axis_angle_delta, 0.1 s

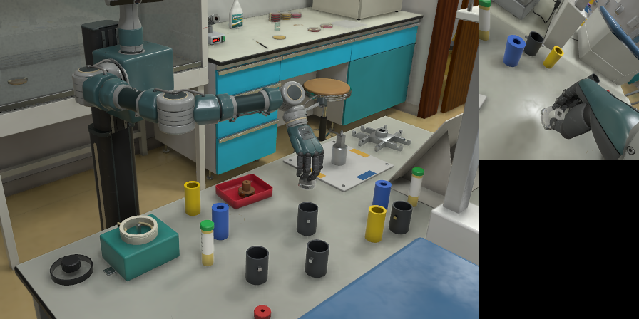R 661 109 954, 1 0 -100, 92 -38 1, 16, tips 15 30 124, 22 59 126, 4 62 126, -13 54 122, -28 55 109. Base. Camera 1349 -1008 1656, -58 68 -45, 76 65 1

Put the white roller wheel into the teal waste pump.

position: -1.2 -3.4 3.5; rotation: -0.05 -0.01 1.00 2.0; gripper: 0.1; thumb: 0.2 1.8 -0.5; index: -0.1 -1.2 -0.4; middle: 0.0 -0.6 -0.2; ring: 0.0 0.0 0.0; little: 0.0 0.0 0.0
base: 0.0 0.0 0.0
